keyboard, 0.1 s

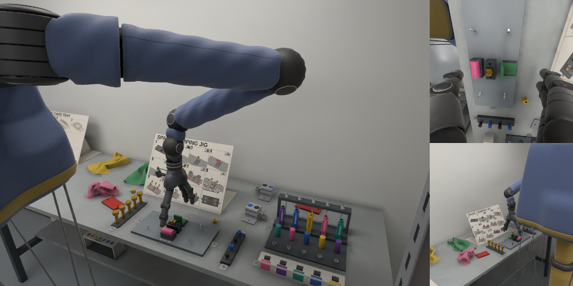R -164 654 912, -1 100 -7, 45 7 89, 152, tips 0 -91 177, 15 90 178, -15 89 178. Base. Camera 1543, -1 38 92, 100 3 0

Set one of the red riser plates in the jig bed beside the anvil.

> r7 q1 x17
